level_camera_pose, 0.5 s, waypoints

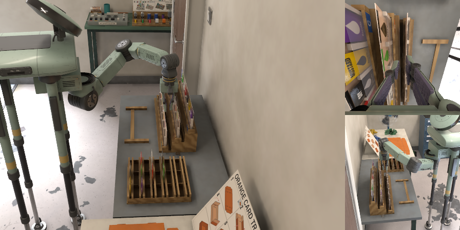R 17 927 1523, 0 100 1, -100 0 -9, 16. Base. Camera 1108, 2 54 84, 100 -4 0
R504732631500600501400500491016 B500500500

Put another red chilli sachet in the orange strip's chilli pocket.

R489739584500600500400500491016
